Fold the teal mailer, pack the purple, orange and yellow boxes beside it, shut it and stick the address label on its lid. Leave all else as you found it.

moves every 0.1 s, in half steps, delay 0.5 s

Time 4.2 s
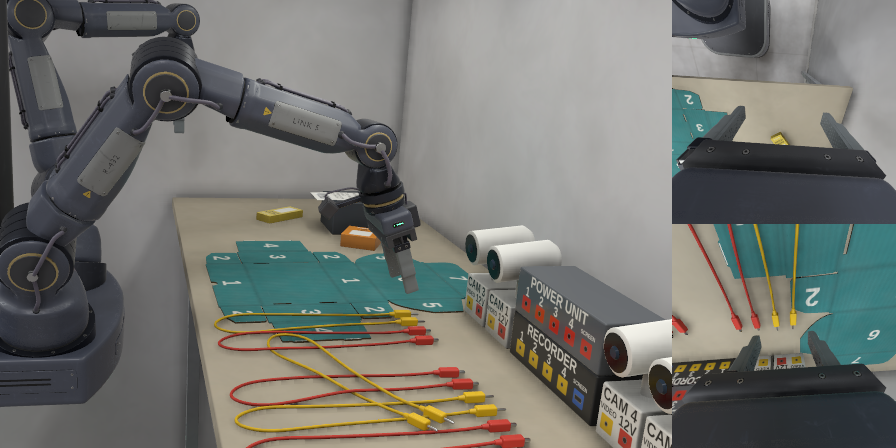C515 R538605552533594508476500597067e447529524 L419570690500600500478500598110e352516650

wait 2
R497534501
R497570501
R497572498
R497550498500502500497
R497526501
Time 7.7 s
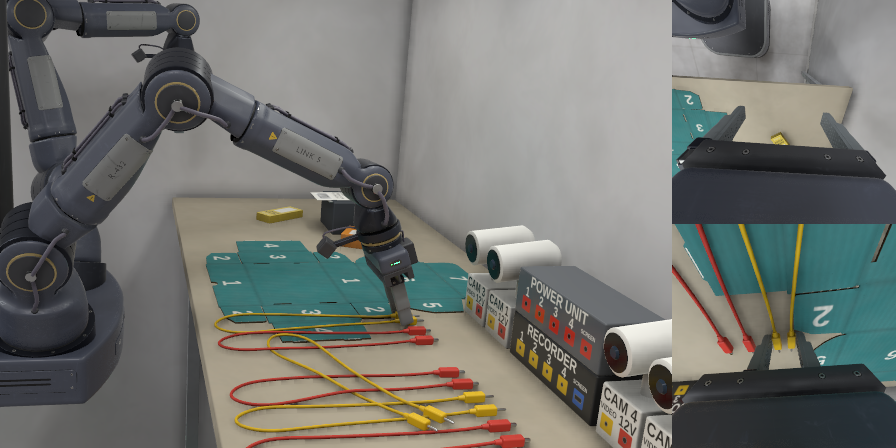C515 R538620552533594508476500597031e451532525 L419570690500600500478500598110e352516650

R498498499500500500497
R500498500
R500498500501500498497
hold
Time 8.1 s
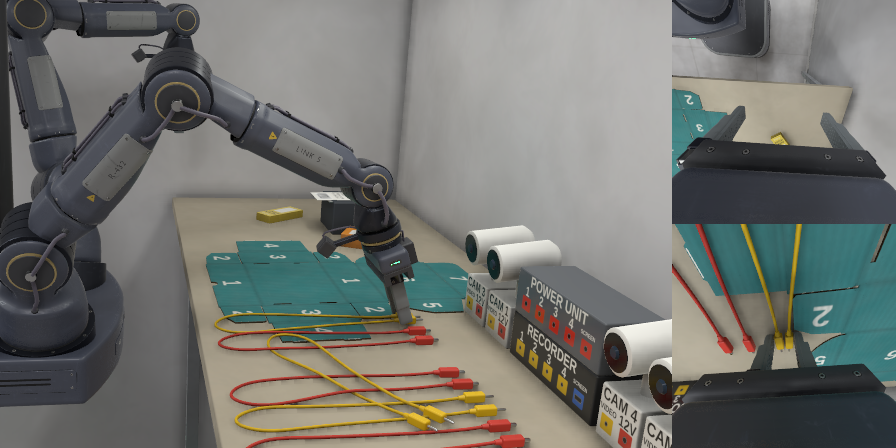C515 R538620552533594508476500597025e451532525 L419570690500600500478500598110e352516650

R498498499498500499497
hold
hold
hold
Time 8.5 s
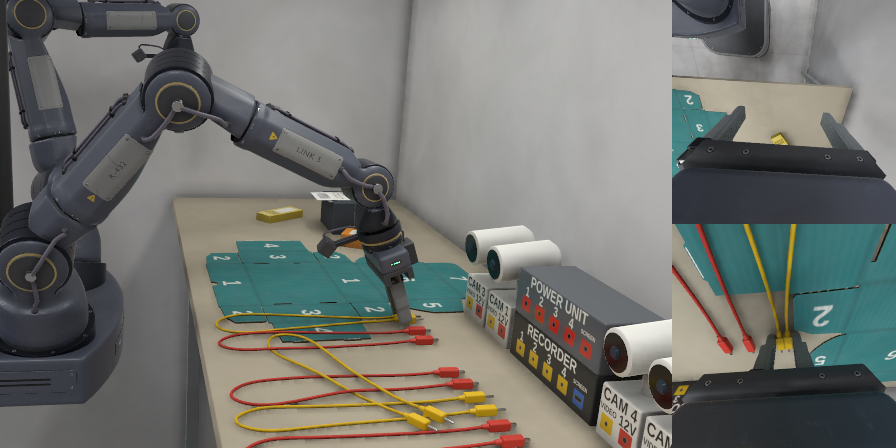C515 R538620552533594509476500597023e451532525 L419570690500600500478500598110e352516650

hold
hold
hold
hold
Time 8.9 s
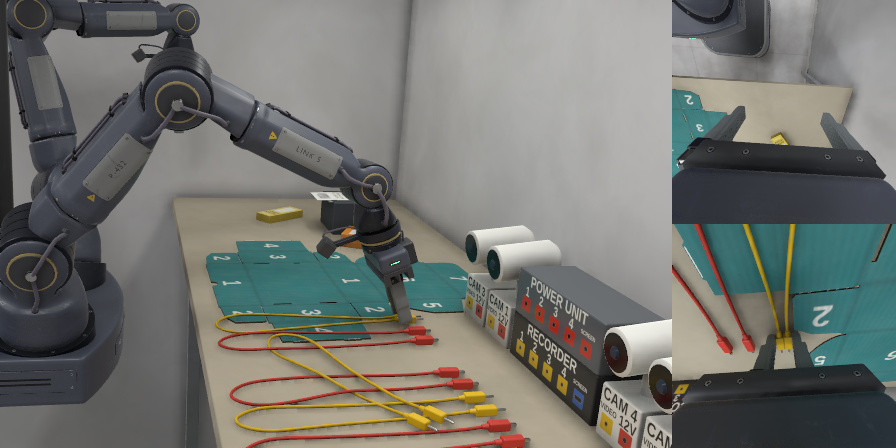C515 R538620552533594508476500597023e451532525 L419570690500600500478500598110e352516650

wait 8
R496492499
R483462496
R471428493
R463410490
R459406489
R450402488
R441400487
R435396482
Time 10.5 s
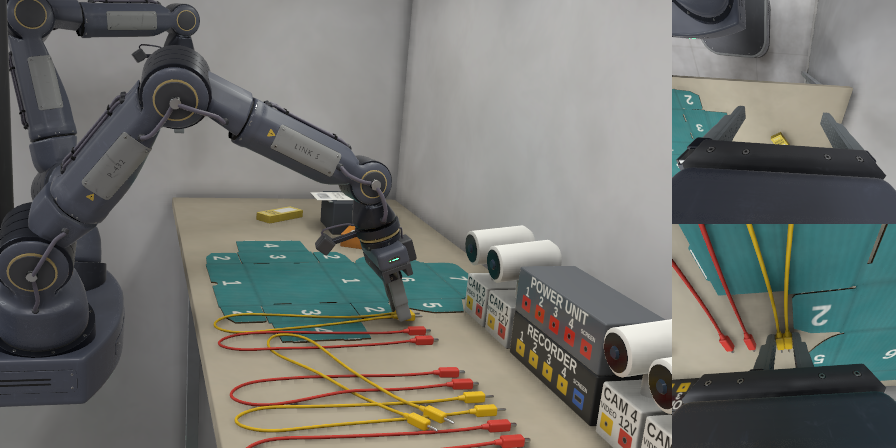C515 R536615552534594508476500597023e446528524 L419570690500600500478500598110e352516650

R430396482
R430400482
R431398480
R439402468
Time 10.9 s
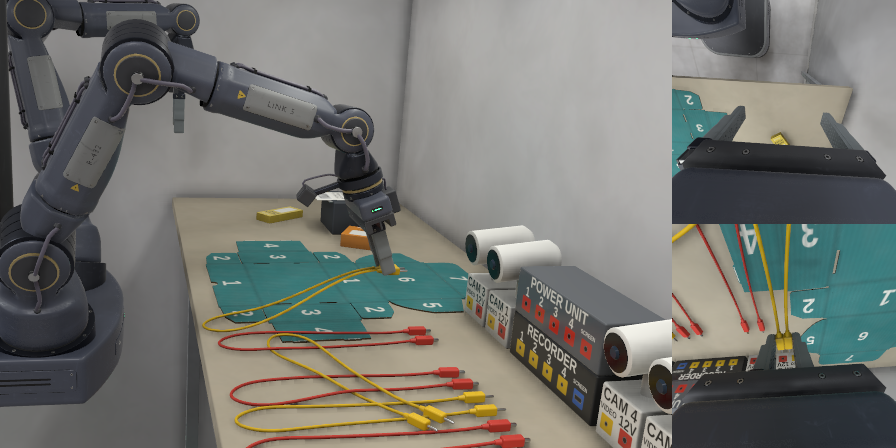C515 R526594549534594508476500597023e432521519 L419570690500600500478500598110e352516650

R448410455
R468426433
R490446416
R511472406
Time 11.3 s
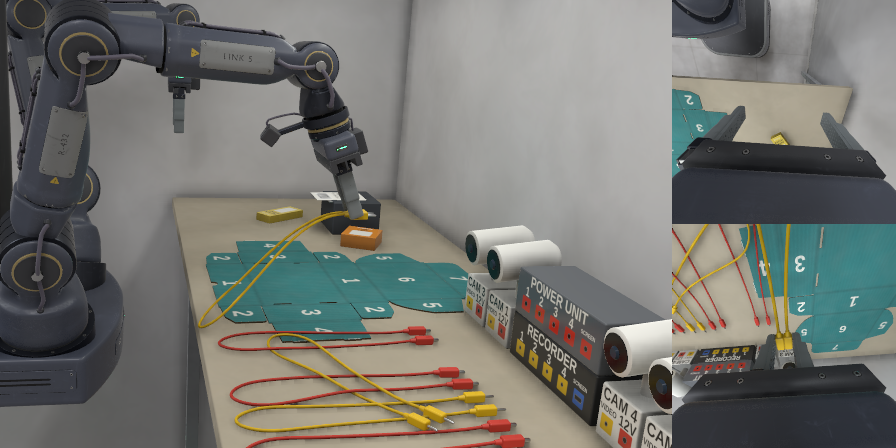C515 R511571546534594508476500597023e416517513 L419570690500600500478500598110e352516650

R525488403
R531502408
R531512415500500500500
R531532436
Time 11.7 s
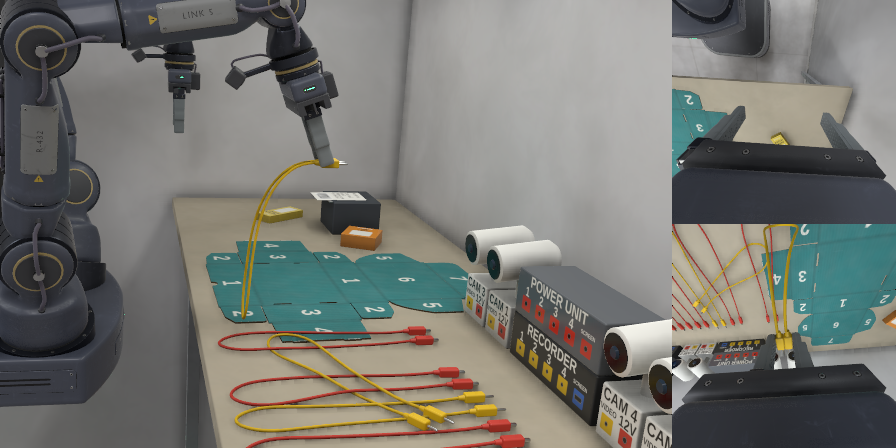C515 R502554534534594508476500597023e409516510 L419570690500600500478500598110e352516650

R528552463
R527566485
R528568502
R537570510
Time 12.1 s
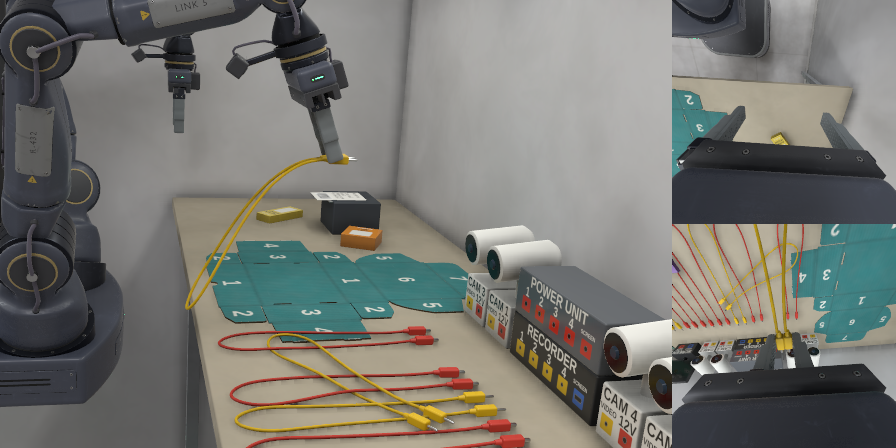C515 R508552513533594508476500597023e413517510 L419570690500600500478500598110e352516650

R544572513
R549572514
R551570513
R553570514
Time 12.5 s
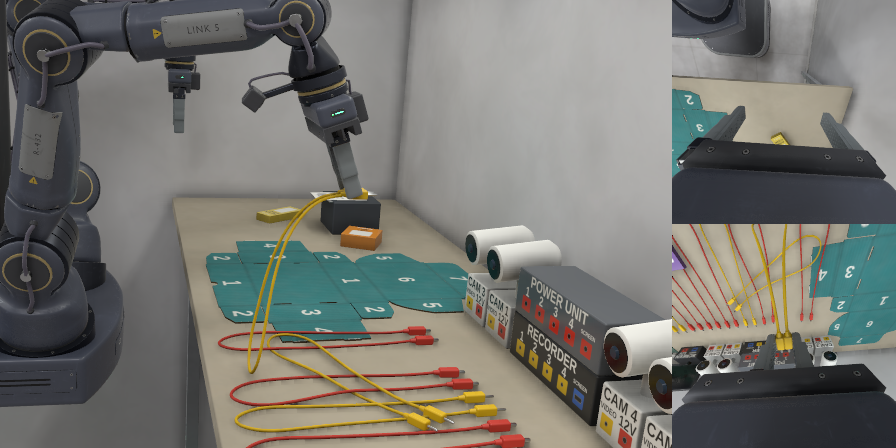C515 R514564506533594508476500597023e418518510 L419570690500600500478500598110e352516650

R552570516
R550572515
R546572514
R540574515
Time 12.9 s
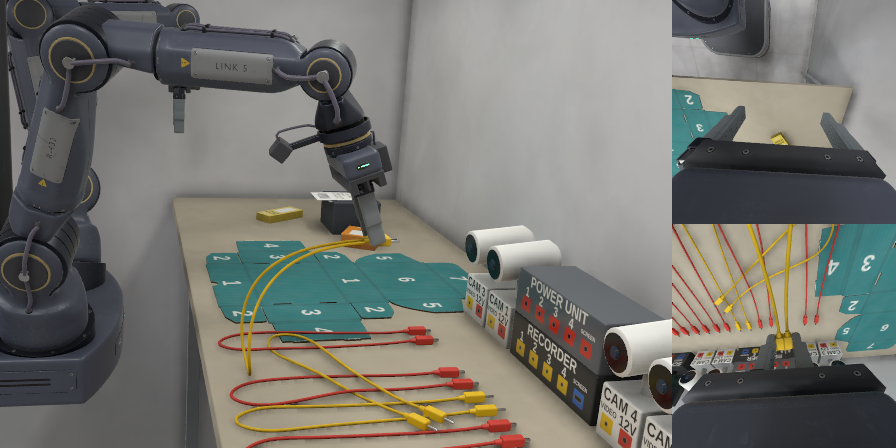C515 R524580509533594508476500597023e429521512 L419570690500600500478500598110e352516650

R538574516
R531568511
R525558510
R520550509
